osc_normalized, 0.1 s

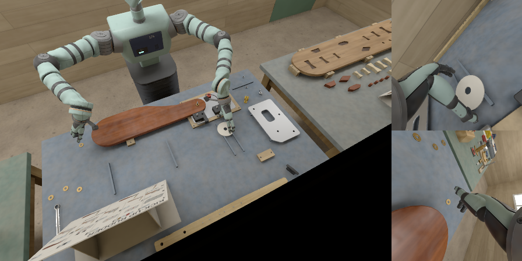R 503 -441 98, -29 17 -94, -1 -99 -17, 0, tips 54 80 67, 20 67 88, 4 71 93. L 726 200 52, 4 0 -100, -100 0 -4, 81, tips 13 17 100, 18 -95 101, 4 -95 102. Base. Camera 1145 -135 845, -48 19 -85, 41 91 -3

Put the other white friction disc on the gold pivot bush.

[0.000, 0.000, 0.000, 0.000, 0.000, 0.000, 1.00, 0.000, 0.000, 0.000, 0.000, 0.000, 0.000, 0.000, 0.000, 0.000, 0.023, 0.001, -0.035, 0.000, 0.000, 0.000, -1.00, 0.000, 0.000, 0.000, 0.000, 0.000, 0.000, 0.000, 0.000, 0.000, 0.000, 0.000, 0.000]
